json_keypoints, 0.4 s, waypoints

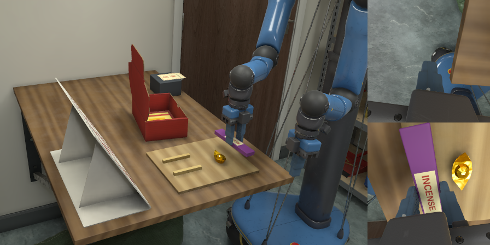R 464 153 77, 0 0 -100, 99 16 0, 34. L 380 382 71, 9 0 -100, 0 -100 0, 0. Base. Camera 1117 1208 738, -36 -82 -44, -92 38 5
{"right": {"points": [464.3, 152.8, 196.8, 437.8, 148.6, 76.8, 490.8, 157.5, 76.8]}, "left": {"points": [369.8, 381.5, 190.3, 380.1, 371.6, 70.7, 380.1, 391.6, 70.7]}, "base": [0.0, 0.0, 0.000]}

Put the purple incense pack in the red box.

{"right": {"points": [499.1, 90.8, 243.1, 474.9, 88.9, 123.2, 522.6, 92.5, 123.0]}, "left": {"points": [369.6, 381.8, 190.9, 380.0, 371.9, 71.4, 379.9, 391.9, 71.4]}, "base": [0.0, 0.2, 0.000]}
